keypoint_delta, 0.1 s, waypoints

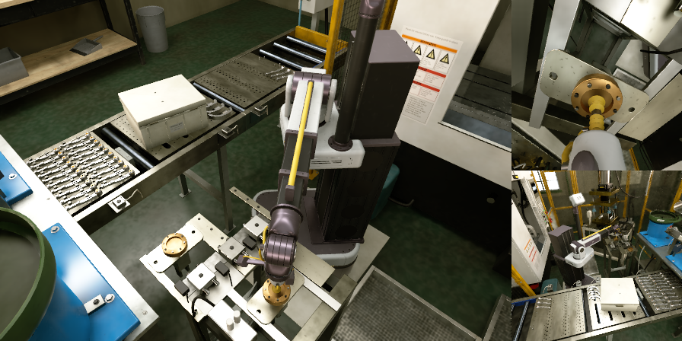R 52 860 408, 0 100 0, 3 0 100, 0. Camera 928, 0 71 71, 100 0 0

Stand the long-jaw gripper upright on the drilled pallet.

R500468500500500500500500500
